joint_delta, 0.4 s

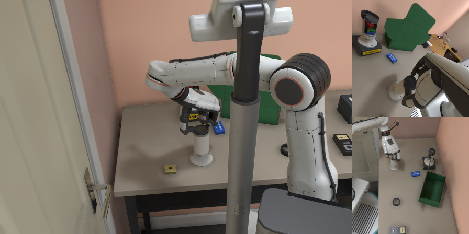R joints -71 6 104 -68 106 86, 331 374 129, 1 -2 -100, 75 -66 2, 26, tips 23 33 156, 24 98 157, 9 63 91, -14 61 81, -31 58 74. Torso joints 435. Base. Camera -612 58 854, 76 33 -56, 36 -93 -5

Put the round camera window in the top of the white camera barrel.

R499500502501498503485t500503499i500498499m500500501r500499501l501500500
